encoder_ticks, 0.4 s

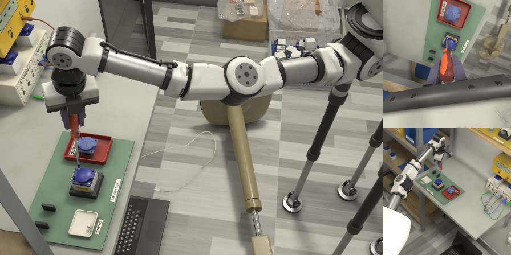R joints -13 96 61 34 -68 -103 -113, 957 -29 261, 13 -2 -99, -99 -10 -13, 22. Torso joints 678. Base. Camera 883 662 1066, -18 -59 -79, -96 29 0
1899,3145,2746,2431,1279,872,757,22,678,0,0,2048

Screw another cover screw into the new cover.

1896,3134,2746,2438,1282,879,757,0,678,0,0,2048
